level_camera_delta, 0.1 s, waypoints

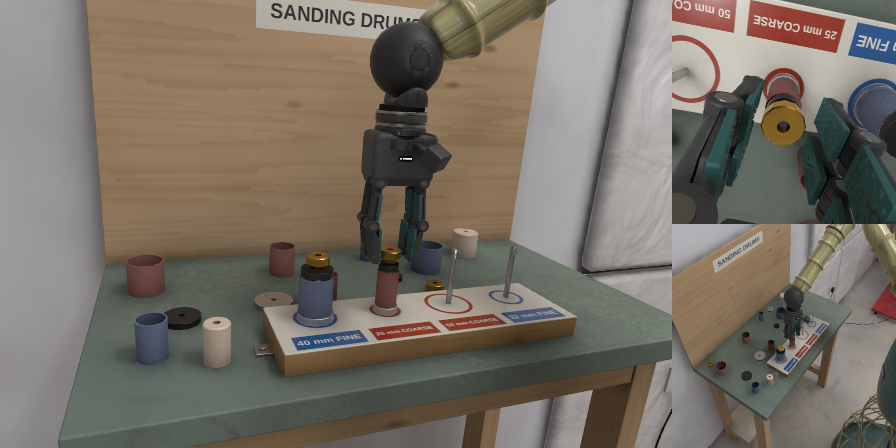R 82 196 616, 0 100 0, -97 0 -23, 40. Camera 1180, 1 27 96, 100 -5 0

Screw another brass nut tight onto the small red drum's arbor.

R500499500500486500500
